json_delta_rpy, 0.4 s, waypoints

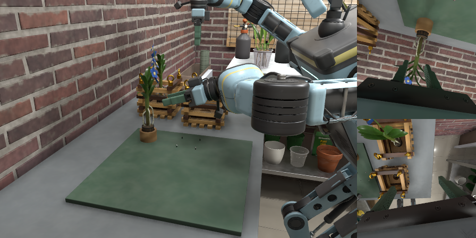R 533 -284 287, 0 0 -100, 0 -100 0, 110. L 602 91 153, 94 -17 -31, 17 98 0, 42. Base. Camera 488 959 433, 9 -93 -36, -100 -10 0

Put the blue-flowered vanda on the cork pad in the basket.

{"right": {"position": {"x": 0.2, "y": -0.2, "z": 0.1}}, "left": {"position": {"x": 51.2, "y": -6.0, "z": -18.0}, "rotation": {"roll": -0.1, "pitch": -0.3, "yaw": 0.0}, "grip": 0.35}, "base": {"forward": 0.0, "left": 0.1, "turn_left": 0.0}}
